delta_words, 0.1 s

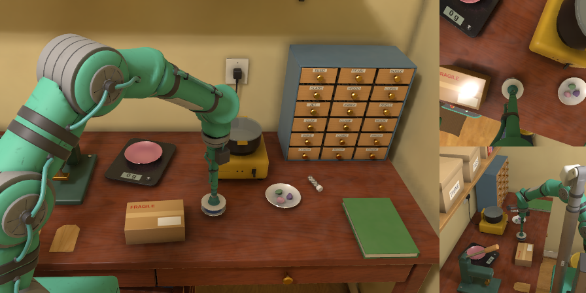R 6 766 798, 0 100 0, 84 0 54, 0. Camera 812, 2 59 81, 100 -3 0

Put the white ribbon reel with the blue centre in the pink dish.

R up 28 tipaway 0
